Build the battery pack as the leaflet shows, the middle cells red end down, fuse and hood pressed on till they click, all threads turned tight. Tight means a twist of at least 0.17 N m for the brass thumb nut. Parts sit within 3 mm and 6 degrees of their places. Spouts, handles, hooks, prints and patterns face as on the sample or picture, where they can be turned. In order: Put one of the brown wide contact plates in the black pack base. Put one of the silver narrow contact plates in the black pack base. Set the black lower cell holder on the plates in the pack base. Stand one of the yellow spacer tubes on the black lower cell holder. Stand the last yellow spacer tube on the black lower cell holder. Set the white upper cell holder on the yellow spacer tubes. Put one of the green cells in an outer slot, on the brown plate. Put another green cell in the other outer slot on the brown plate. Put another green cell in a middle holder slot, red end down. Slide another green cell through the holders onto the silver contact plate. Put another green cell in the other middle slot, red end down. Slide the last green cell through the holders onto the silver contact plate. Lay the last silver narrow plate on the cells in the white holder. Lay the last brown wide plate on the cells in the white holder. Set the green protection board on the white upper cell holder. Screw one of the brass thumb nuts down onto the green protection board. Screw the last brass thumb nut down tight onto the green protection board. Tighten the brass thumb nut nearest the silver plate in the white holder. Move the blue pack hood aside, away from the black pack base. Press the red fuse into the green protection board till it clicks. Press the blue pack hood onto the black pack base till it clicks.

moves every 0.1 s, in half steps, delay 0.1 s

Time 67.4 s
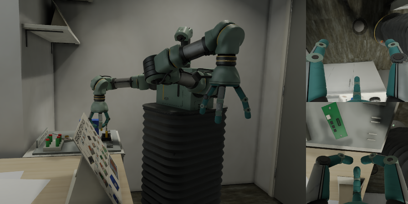C508 R427585591500600500598500478023t500481632i517509633m483510632e418530660 L552535445500600500441500581142t500582647i571459647m429459647e502502485

R473500660500498500500
R472500671
R473500674
R473500674
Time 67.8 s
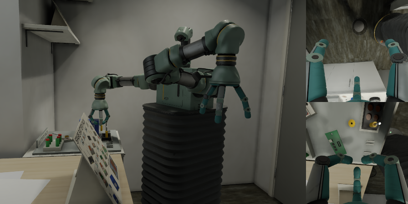C508 R424585613500600500598500479024t500480632i518510633m483510632e429526684 L552535445500600500441500581142t500582647i571459647m429459647e502502485

R473500674
R473500674
R473500674
R473498674502498501500e611464572
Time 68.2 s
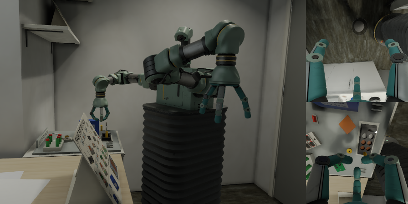C508 R419585641501600500598499479024t500480632i518510633m483510632e448519705 L552535445500600500441500581142t500582647i571459647m429459647e502502485

R472498676
R471500673
R474508670
R475518658
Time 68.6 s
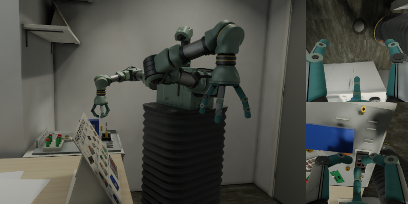C508 R414586669500600500598500480024t500480632i518510633m483510632e466513715 L552535445500600500441500581142t500582647i571459647m429459647e502502485

R479540632
R485562601e509512504
R492570564
R497566535
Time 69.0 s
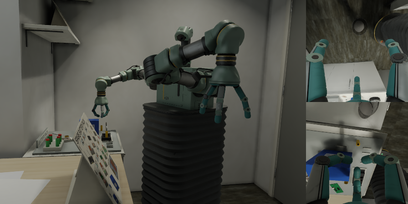C508 R410591691501600500598499480024t500480632i518510633m483510632e472511718 L552535445500600500441500581142t500582647i571459647m429459647e502502485

R500548513
R502530504
R503514500
R503506500
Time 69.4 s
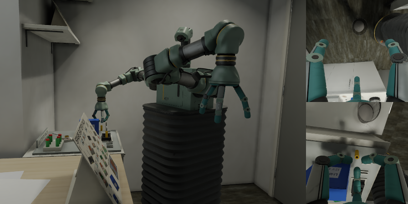C508 R410601696500600500598500480024t500480632i518510633m483510632e471514717 L552535445500600500441500581142t500582647i571459647m429459647e502502485

hold
hold
hold
hold
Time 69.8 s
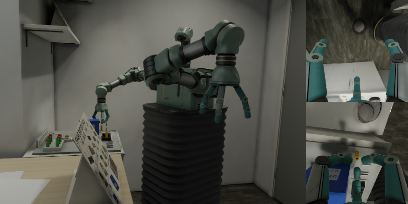C508 R410602696500600500598500480024t500480632i518510633m483510632e470514717 L552535445500600500441500581142t500582647i571459647m429459647e502502485

hold
R504512498500498500500
R502528497
R502536497
R501534498t500505500i496498500m503498500
R503524500i495498500m504497500
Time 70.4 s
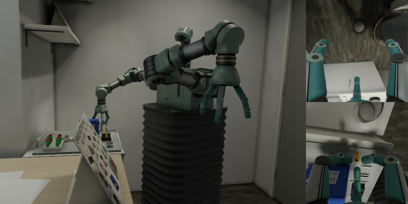C508 R410605695500600500598500481024t500480632i518510633m483510632e469515717 L552535445500600500441500581142t500582647i571459647m429459647e502502485

Rt500505500i495498500
R503504500499500502500t500504500i495497500m504498500
Rt500499500i499499499m501500500
Rt500502499i496498498m504498498
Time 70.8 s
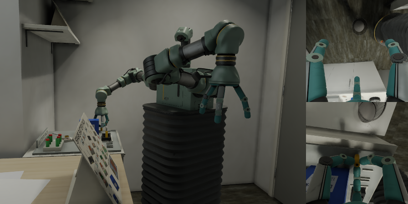C508 R410609695500600500598500481012t500486633i512507633m487507632e468515716 L552535445500600500441500581142t500582647i571459647m429459647e502502485

Rt500503498i495497496m505497497
Rt500502499i497498498m503498498
Rt500502499
Ri497498498m503498498
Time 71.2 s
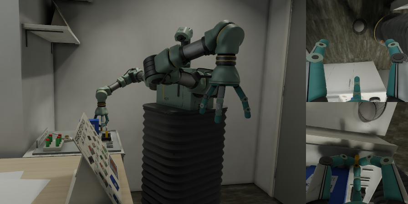C508 R410609695500600500598500481010t500486632i510506631m489507632e468515716 L552535445500600500441500581142t500582647i571459647m429459647e502502485

Rt500503498
R503482500
R503456500
R507424490e521486508
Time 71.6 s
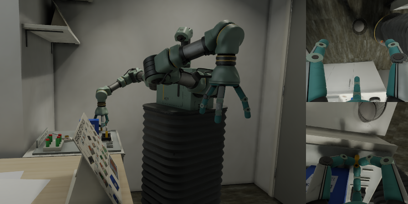C508 R410609695500600500598500481010t500487632i510506631m489507631e468515716 L552535445500600500441500581142t500582647i571459647m429459647e502502485

R512398477i496497497m504498497e526482509
R521390451500498500500e524480508
R533398422t500503498e516480505
R547416393500496500500t500504498i495497497m504497497e503486500
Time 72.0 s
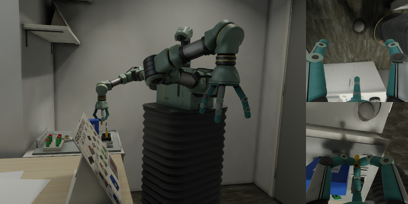C508 R411596692500600500598500481009t500487632i510506631m489507631e473512718 L552535445500600500441500581142t500582647i571459647m429459647e502502485

R555434369500494500500m505497497e485496494
R560448363e468506486
R556460367498494499500
R551474388
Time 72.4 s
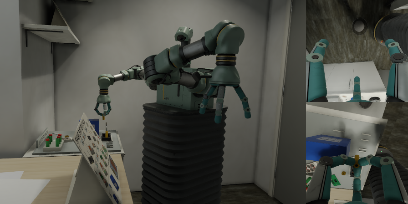C508 R419583671499600500599501484009t500487632i510506631m489507631e471511717 L552535445500600500441500581142t500582647i571459647m429459647e502502485

R539488414498496499500
R527502443
R515508469
R507510488
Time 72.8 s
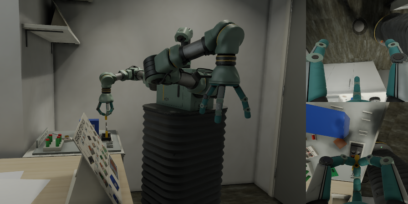C508 R425581658500600500599500486009t500487632i510506631m489507631e466513715 L552535445500600500441500581142t500582647i571459647m429459647e502502485

R504508495
hold
hold
hold
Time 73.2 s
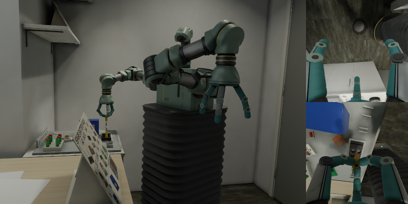C508 R425583657500600500599500486009t500487632i510506631m489507631e465513714 L552535445500600500441500581142t500582647i571459647m429459647e502502485

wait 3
R502500501500500503500
R503502502502500507500
R503506502501500508500
R504504501
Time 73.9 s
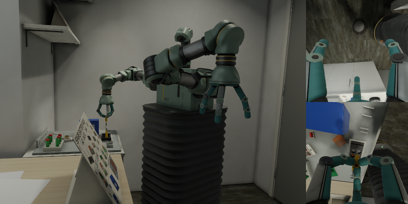C508 R425584657498600500599502486009t500487632i510506631m489507631e465513715 L552535445500600500441500581142t500582647i571459647m429459647e502502485

R503506500
R503506500
R503510500
R503510500
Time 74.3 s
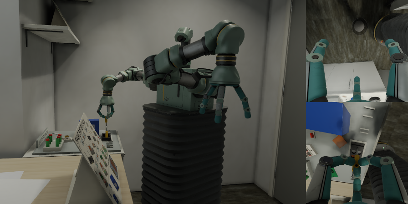C508 R425585657496600500599504486009t500487632i510506631m489507631e465513715 L552535445500600500441500581142t500582647i571459647m429459647e502502485

R503512500
R503512500
R503512500
R503512500
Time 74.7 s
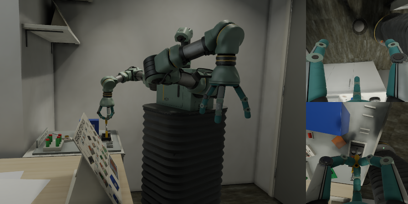C508 R425587657496600500599504486009t500487632i510506631m489507631e465513715 L552535445500600500441500581142t500582647i571459647m429459647e502502485

R503508500
hold
hold
hold
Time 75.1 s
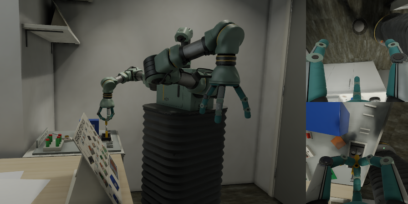C508 R425589657496600500599504486009t500487632i510506631m489507631e465513714 L552535445500600500441500581142t500582647i571459647m429459647e502502485

R502516501
R502532501
R502546501
R503550500t500504497m504496497
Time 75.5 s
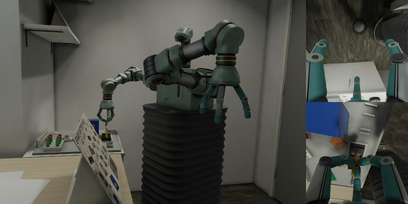C508 R425592657496600500599504486009t500487632i510506631m489507631e464514714 L552535445500600500441500581142t500582647i571459647m429459647e502502485

R503552500
R503550500
R503538500
R503526500
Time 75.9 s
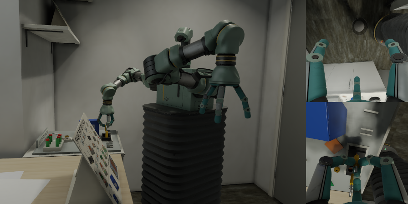C508 R425601657497600500599503486009t500487631i510506631m489506631e461515713 L552535445500600500441500581142t500582647i571459647m429459647e502502485

hold
R503506500t500503498i497497498m503498498
Rt500501499i499499499m501499499
Rt500499500i501500500m499500500
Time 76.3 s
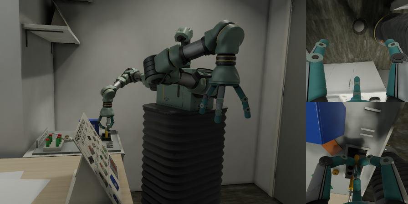C508 R425603657496600500599504486009t500487631i510506631m489506631e460516712 L552535445500600500441500581142t500582647i571459647m429459647e502502485

Rt500498500i502501500m498501500
Rt500497500i503502500m497502500
hold
Ri503502500
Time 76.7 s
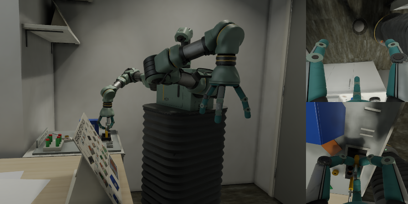C508 R425604657496600500599504486015t500484632i512507631m486508631e460516712 L552535445500600500441500581142t500582647i571459647m429459647e502502485

Ri502501501m499501501
Rt500499501i502501501
hold
Rm499500501
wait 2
R503468500
R501438498t500496500i504502500m496502500
R495404496500492500500t500488500i511506500m489507500e518492509
